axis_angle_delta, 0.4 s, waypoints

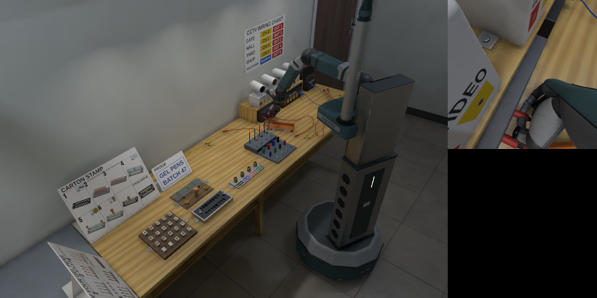R 656 196 26, 9 65 -76, 29 -74 -60, 0, tips 16 35 106, 19 56 108, 7 45 62. Base. Camera -1110 1182 1243, 76 -27 -59, -38 -92 -6

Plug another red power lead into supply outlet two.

position: -0.2 0.0 0.1; rotation: 0.14 -0.59 0.80 0.3; gripper: 0.0; thumb: 0.4 1.5 -0.7; index: 0.4 -1.7 -1.2; middle: 0.0 -0.1 0.1
base: 0.0 0.0 0.0
